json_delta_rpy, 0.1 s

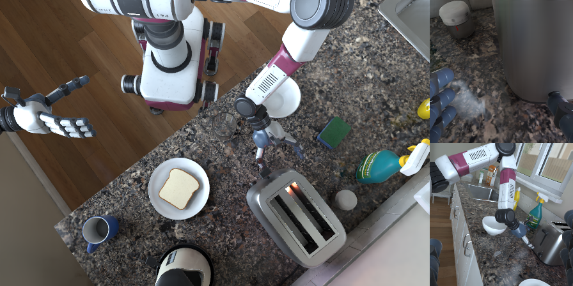R 499 -48 322, -35 93 -7, 87 35 36, 126, tips 0 -75 145, 23 74 147, 0 74 147, -23 74 147. L 547 484 49, 62 57 -55, 57 -80 -19, 100, tips 0 60 145, 23 -58 147, 0 -58 147, -23 -58 147. Camera 681 285 1007, -17 -2 -98, -11 99 0

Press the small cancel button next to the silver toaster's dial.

{"left": {"position": {"x": 0.5, "y": -0.1, "z": 0.1}}}
